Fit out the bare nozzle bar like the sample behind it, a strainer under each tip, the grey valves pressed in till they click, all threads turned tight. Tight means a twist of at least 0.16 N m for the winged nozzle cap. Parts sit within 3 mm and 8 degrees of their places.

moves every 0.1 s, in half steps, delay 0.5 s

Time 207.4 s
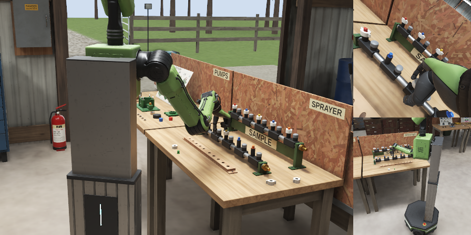C515 R565659765500600500581500558034t515512624i517579626m506543574r490540566e527624680

R487500470500504500500i498499500
R477500476500500500500
R471500483500496500500i499495501
R466500494500492500500i500493501
R464500504498488500500i502491501
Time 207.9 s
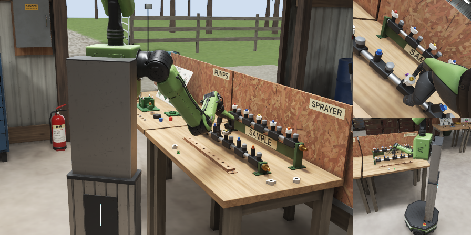C515 R568660760500600501586500552037t515512624i515586625m506543574r490540566e529625675

R467500517500486500500i503491500
R474502531500486500500
R487502536500488500500i502497500
R499500537500492500500
R513500532i502501500
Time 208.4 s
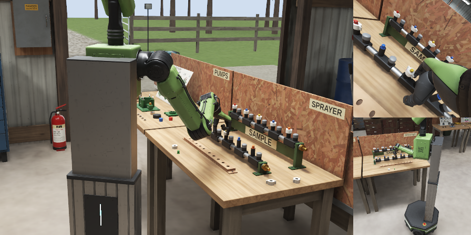C515 R562660755500600500584500555036t515512624i513583625m506543574r490540566e528628670

R521500526500500500500i501503500
R526502519500504500500i501505500
R531502509500506500500i500506500
R531502499500508500500i499506500
R528500488500510500500i499506500
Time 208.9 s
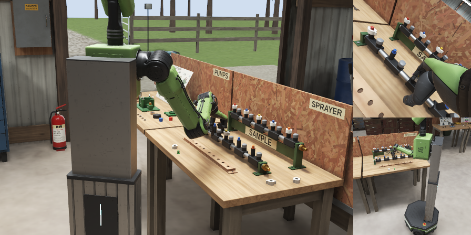C515 R560660763500600500579500562032t515512624i516576625m506543574r490540566e525627676

R521500480500512500500
R514500475500512500500i499504500
R507500473500510500500i498503500
R498500473
R491500477500504500500i498499500
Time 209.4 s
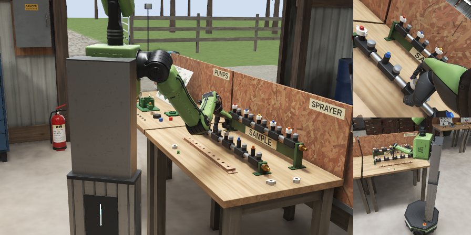C515 R567660765500600500582500557034t515512624i516580625m506543574r490540566e528624679

R488500481
R488500483i498494500
R489500485498500500500i498490501
R493500488i498487501
Ri499483500
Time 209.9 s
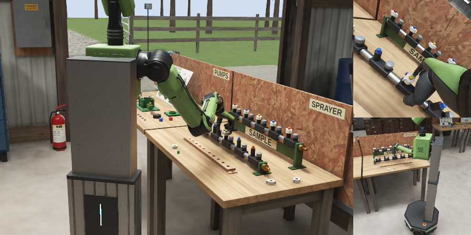C515 R567660759500600501586500551038t515512624i516588625m506543574r490540566e529625674

Ri499480500
Ri499478499
Ri499477499
Ri500475499
Ri500474498
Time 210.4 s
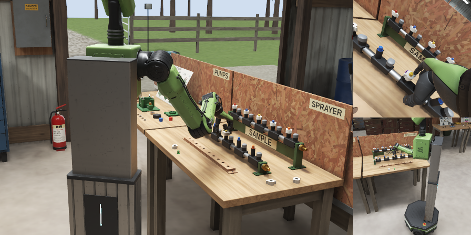C515 R566660758500600501585499552041t515512624i515593625m506543574r490540566e529626673

Ri500473498
Ri501472497
R503498497i501471497
R515494506498504501500i502470497
R513480505500506502500i502472496
